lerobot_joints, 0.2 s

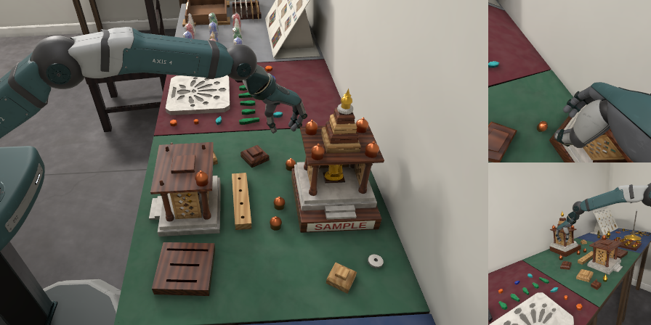R joints -14 51 55 38 0, 784 199 154, 0 0 -100, 97 25 0, 35, tips 15 22 125, 23 71 125, 7 72 126. Torso joints 574. Base. Camera 685 -630 766, -1 75 -66, 100 -2 -4
{"j1.pos": -14.2, "j2.pos": 50.9, "j3.pos": 54.8, "j4.pos": 37.6, "j5.pos": -0.3, "grip.pos": 37, "thumb_x.pos": 14.6, "thumb_y.pos": 21.5, "thumb_z.pos": 124.6, "index_x.pos": 23.4, "index_y.pos": 71.4, "index_z.pos": 125.3, "middle_x.pos": 6.5, "middle_y.pos": 72.3, "middle_z.pos": 125.6, "t1.pos": 573.8, "forward.pos": 0.0, "left.pos": 0.0, "turn_left.pos": 0.0}

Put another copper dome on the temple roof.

{"j1.pos": -14.6, "j2.pos": 57.2, "j3.pos": 51.2, "j4.pos": 34.3, "j5.pos": 0.1, "grip.pos": 37, "thumb_x.pos": 14.8, "thumb_y.pos": 21.3, "thumb_z.pos": 124.6, "index_x.pos": 23.4, "index_y.pos": 71.8, "index_z.pos": 125.5, "middle_x.pos": 6.5, "middle_y.pos": 71.5, "middle_z.pos": 125.6, "t1.pos": 573.8, "forward.pos": 0.0, "left.pos": 0.0, "turn_left.pos": 0.0}
